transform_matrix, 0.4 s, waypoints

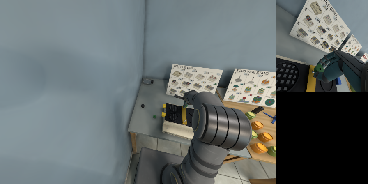R 504 -87 129, 0 0 -100, 83 -56 0, 19, tips 14 22 104, 21 53 106, 6 54 105. Base. Camera 19 176 694, 69 15 -71, 21 -98 0
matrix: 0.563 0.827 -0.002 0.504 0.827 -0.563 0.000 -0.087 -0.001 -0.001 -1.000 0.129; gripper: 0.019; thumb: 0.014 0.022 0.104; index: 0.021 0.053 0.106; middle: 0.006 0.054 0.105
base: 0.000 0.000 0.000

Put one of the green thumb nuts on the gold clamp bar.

matrix: 0.556 0.831 0.004 0.505 0.831 -0.556 0.010 -0.087 0.011 -0.002 -1.000 0.126; gripper: 0.004; thumb: 0.017 0.052 0.092; index: 0.018 0.036 0.100; middle: 0.005 0.040 0.099
